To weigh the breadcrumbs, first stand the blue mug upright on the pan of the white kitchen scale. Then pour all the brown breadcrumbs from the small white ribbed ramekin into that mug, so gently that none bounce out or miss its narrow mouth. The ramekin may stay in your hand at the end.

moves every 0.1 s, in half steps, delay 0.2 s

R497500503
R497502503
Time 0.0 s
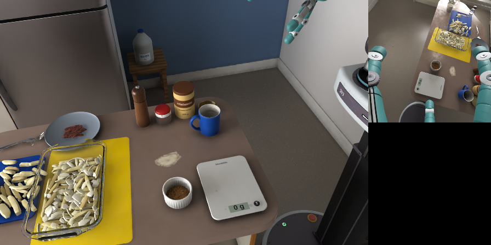C542 R541571395428563471488530595120t500431623i559534623m441534623e635533433

R499508503e500508500
R499514503e500516500
R497522503e500524500
R497528503e500530500
R499536503e500536500
R499542503e500540500
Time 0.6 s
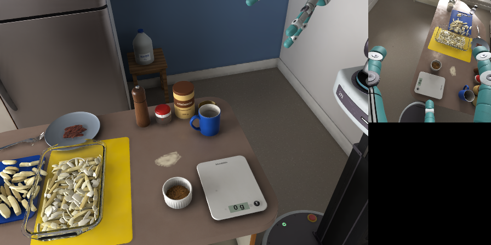C542 R541574395428563471488530595120t500431623i559534623m441534623e635536433

R497548503e500542500
R497550503e500542500
R499548503e500542500
R499544503e500542500
R497540503e500542500
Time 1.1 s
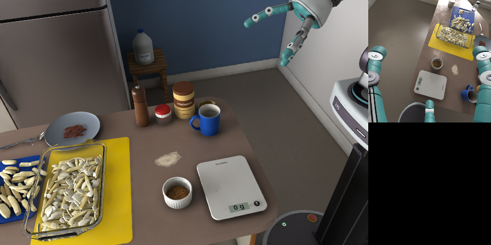C542 R541585395428563471488530595120t500431623i559534623m441534623e635547433

R497540503e500542500
R499542503e500542500
R499544503e500542500
R499540503e500542500
R497542503e500542500
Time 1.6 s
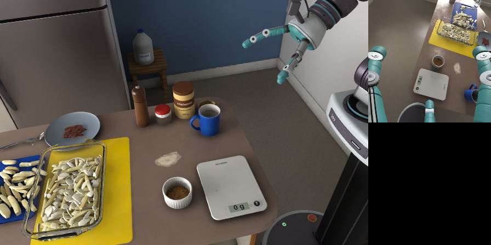C542 R541598395428563471488530595120t500431623i559534623m441534623e635560433

R497540503e500542500
R499544503e500542500
R499542503e500542500
R499540503e500542500
R497538503e500542500
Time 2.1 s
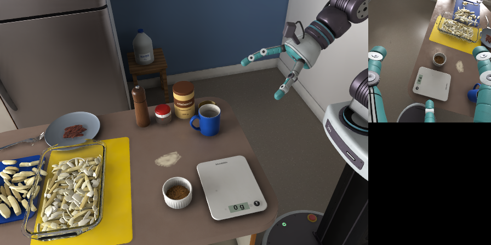C542 R541608395428563471488530595120t500431623i559534623m441534623e635569433

R497542503e500542500
R499544503e500542500
R499542503e500542500
R499542503e500542500
R499542503e500542500
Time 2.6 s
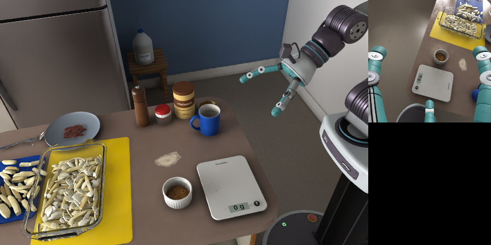C542 R541621395428563471488530595120t500431623i559534623m441534623e635583433

R499542503e500542500
R497540503e500542500
R497540503e500542500
R499542503e500542500
R499542503e500542500
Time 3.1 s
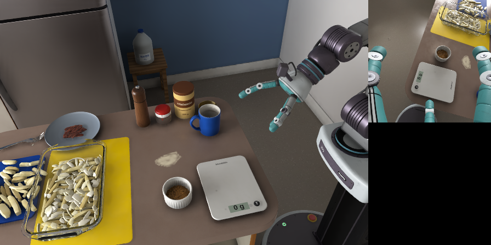C542 R541631395428563471488530595120t500431623i559534623m441534623e635592433

R499544503e500542500
R499542503e500542500
R499540503e500542500
R497542503e500542500
R497542503e500542500
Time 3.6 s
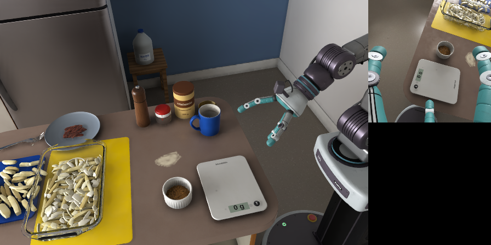C542 R541642395428563471488530595120t500431623i559534623m441534623e635603433

R499542503e500542500
R499540503e500542500
R499538503e500542500
R499532503e500542500
R499524503e500534500
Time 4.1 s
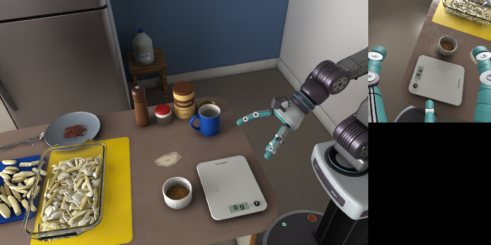C542 R541653395428563471488530595120t500431623i559534623m441534623e635615433

R498514501e500520500
R498508501
hold
R497502503
hold
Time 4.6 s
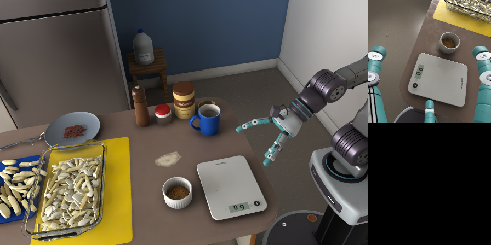C542 R541659395428563471488530595120t500431623i559534623m441534623e635622433

hold
R498502505
R494504518504502500500
R489508535509504501500
R480516560516506502500
R471522586523508503500
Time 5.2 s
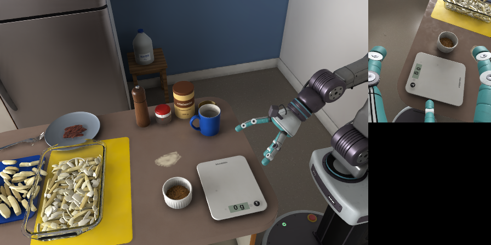C542 R540659397427563473489528595120t500431623i559534623m441534623e635622433

R465526603527510502500
R463528613530512500500
R460528617530510498500
R461528618531510496500
R463528619530508494500
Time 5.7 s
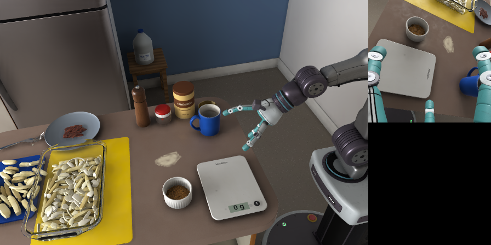C542 R532665420425566493496506600120t500431623i559534623m441534623e632621430

R463528619530506494500
R463528619529504492500
R463528619528502490500
R466526616526500489500
R469524606524500490500
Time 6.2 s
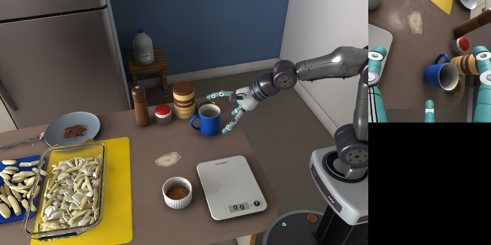C542 R521674453430569516500478597120t500431623i559534623m441534623e615622432

R476518582517500493500
R486512556511500495500
R495506530
hold
hold
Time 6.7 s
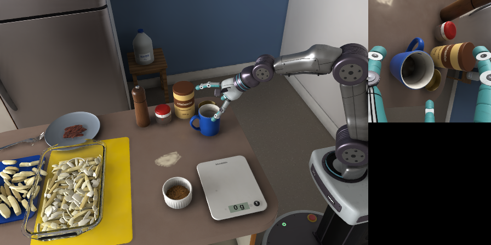C542 R515678470434571525497465594120t500431623i559534623m441534623e605624437

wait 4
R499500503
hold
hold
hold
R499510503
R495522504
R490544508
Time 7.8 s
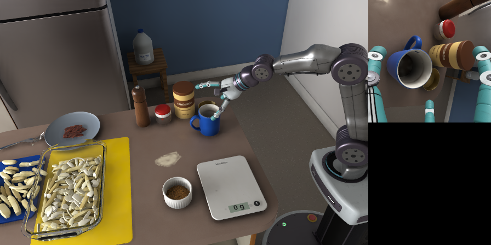C542 R515678471434571525498465594120t500431623i559534623m441534623e605624437

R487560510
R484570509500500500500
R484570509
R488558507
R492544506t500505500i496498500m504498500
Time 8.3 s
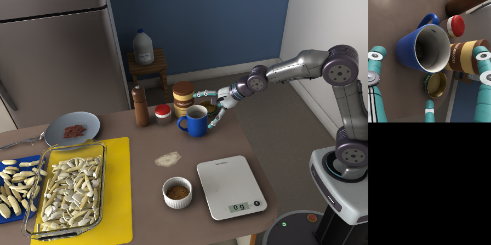C542 R512690473434571525498465594120t500431623i559534623m441534623e599626440

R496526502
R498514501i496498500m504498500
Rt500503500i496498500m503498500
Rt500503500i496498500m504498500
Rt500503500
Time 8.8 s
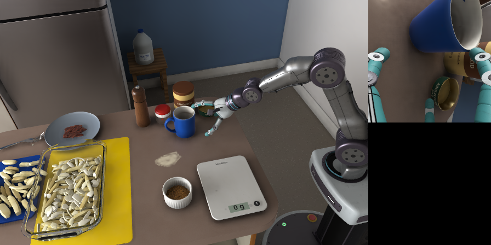C542 R510701473434571525498465594114t500436623i555532623m445532623e593629442

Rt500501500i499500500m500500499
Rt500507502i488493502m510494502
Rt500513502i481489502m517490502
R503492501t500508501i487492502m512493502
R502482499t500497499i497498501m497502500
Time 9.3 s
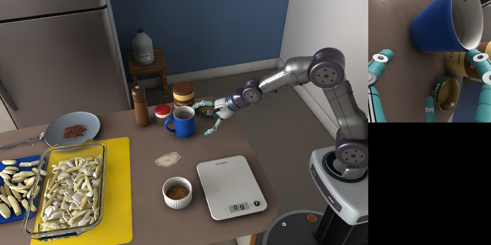C542 R510701474434570525498465593101t500443624i551529624m452528624e593629442

R496466500t500489498i506503499m486508498
R486448497496502500500t500489498i511506498m486508497
R468438496493504503500t500488499i513508498m486508498
R451434497491504504500
R439438495489506505500
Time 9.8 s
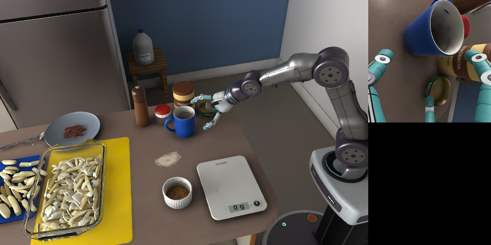C542 R508692473434571525499466594108t500438623i552530624m448530624e595628441

R439444495489506505500
R453458496491506504500
R469472498
R487486499
R496496500499500503500
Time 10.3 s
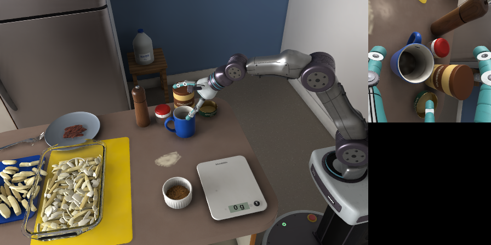C542 R494678472433571522505475597120t500431623i560534623m441534623e588632442

R500498500
hold
R503500501500500500500
hold
R499506503
R497516503
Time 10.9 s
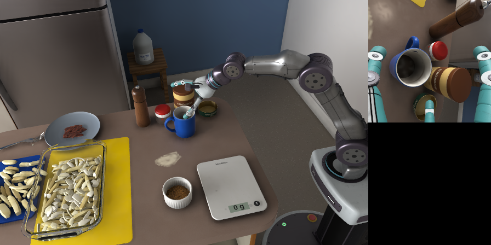C542 R493677471433571521505476597120t500431623i560534623m441534623e586633442

R493534503
R489556505
R485570506
R483576507
R485570506
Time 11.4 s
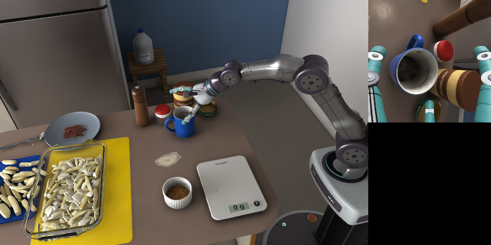C542 R491686472433571521505476597120t500431623i560534623m441534623e584635443

R489556505
R495538504t500505500i495497500m504498500
R499520503
R500508500t500505500i495497500m504498500
Rt500503500i496498500m504498500
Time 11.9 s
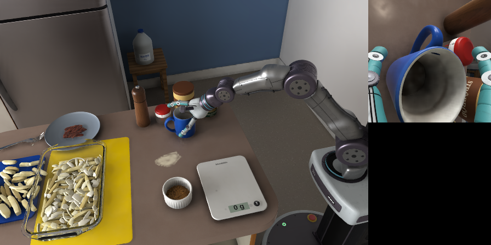C542 R488701473433571522505476597116t500435623i556532623m444532623e578640445

Rt500503500m504498500
Rt500503500i498499500
Rt500501500i498499500m501500500
Rt500507502i488493502m510494502
Rt500501500i499500500m500500499
R503498501t500507501i491495501m510494501
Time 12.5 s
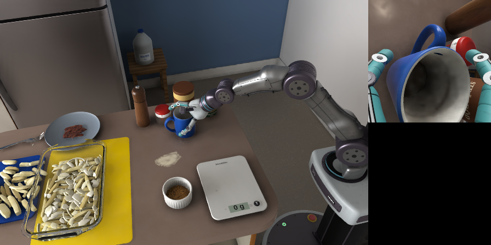C542 R488702473433571521505476597106t500440624i551529623m449530624e578641445

Rt500497499i506503499m496502499
Rt500497499
hold
Rm497502499
Rt500508500i496498500m504498500
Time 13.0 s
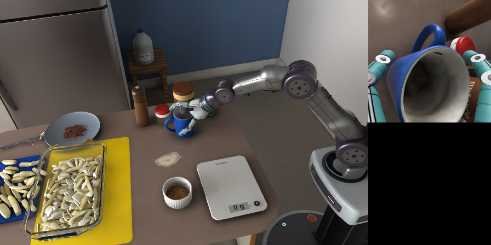C542 R488702473433571521505476597103t500441624i550529624m450529624e578641445

Rt500515500i490494500m509495500
Rt500513500m510494500
Rt500505500i491495500m509495500
Rt500492500i490494500m499501500
Rt500499500i494496500m507496500
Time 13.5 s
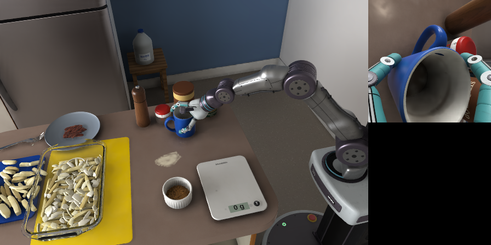C542 R488702473433571521505476597086t500451624i543525623m456526623e578641445

Rt500514500i479488497m523487498
Rt500528497i467481490m537479491
Rt500530496i465480488m538478488
Ri470483490m538478488
R502500499i473484492
